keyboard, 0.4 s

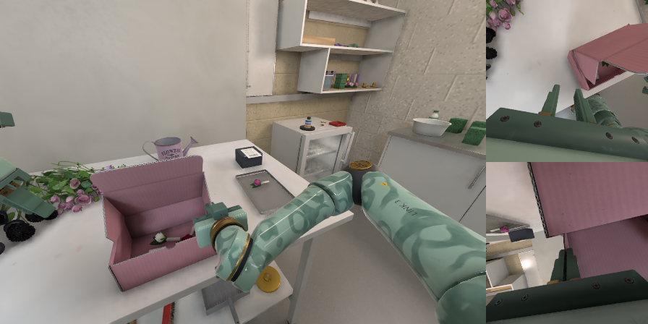R -88 326 372, -41 25 88, -91 0 -42, 2. L -373 218 248, 8 93 36, 98 0 -22, 28. Base. Head -24 27. Camera 1361, 0 45 89, 100 0 0

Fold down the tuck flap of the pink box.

R> x2 L> d15 r51 w92 i7 e28 l1 z29
